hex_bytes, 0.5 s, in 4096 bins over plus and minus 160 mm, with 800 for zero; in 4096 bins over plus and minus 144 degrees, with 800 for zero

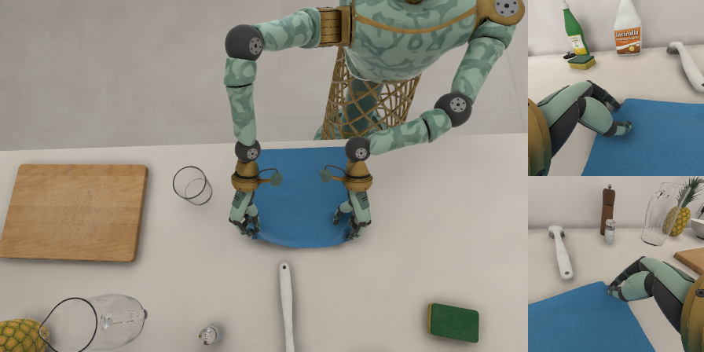R -108 887 157, 38 82 -42, -74 0 -67, 0, tips 13 39 104, 13 52 104, 5 37 56. L 97 912 159, -45 82 -36, -61 1 79, 19, tips 15 -18 104, 13 -61 106, 5 -37 62. Camera 923, -10 95 31, 100 10 0

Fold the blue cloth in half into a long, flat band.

7FD80D808800800800FFF800800800800800800800800800809804812800800800FFF82B68176D83B9707648008007DE
